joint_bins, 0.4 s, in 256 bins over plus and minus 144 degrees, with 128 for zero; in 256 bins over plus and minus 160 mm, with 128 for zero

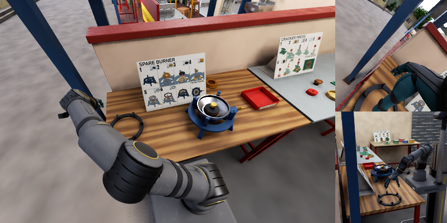R joints -87 40 -58 80 10 48 42, 471 352 977, 0 0 -100, 100 -5 0, 81, tips 13 -10 103, 18 89 104, 3 90 105. Torso joints 489. Base. Camera 13 139 1456, 62 -17 -77, -27 -96 0

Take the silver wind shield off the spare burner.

128 127 128 126 127 131 128 255 128 128 128 128 128 128 128 128 128 128 128 128 128
